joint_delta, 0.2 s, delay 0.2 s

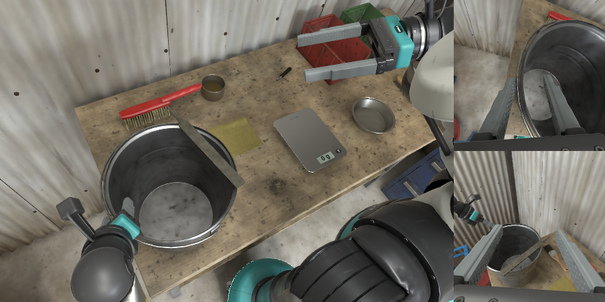R joints 62 32 -20 143 -105 83 38, 321 24 1428, 46 83 -33, 85 -52 -12, 80. L joints -19 39 50 131 -112 93 21, 318 382 1168, 62 -15 -77, 22 -91 35, 42. Torso joints 441. Camera 74 352 1758, 40 -33 -86, -49 -87 11

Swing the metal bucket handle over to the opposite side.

L477459475488464459459499
